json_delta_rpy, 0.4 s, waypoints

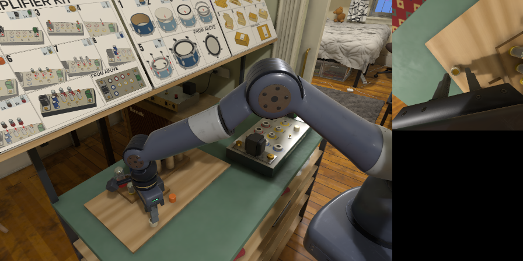R 459 458 52, 0 0 -100, 100 -1 0, 37. Base. Camera -27 611 647, 71 -46 -54, -56 -83 -2

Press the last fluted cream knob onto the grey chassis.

{"arm": {"position": {"x": -4.9, "y": 0.7, "z": -23.8}}, "base": {"forward": 0.1, "left": 0.0, "turn_left": 0.0}}
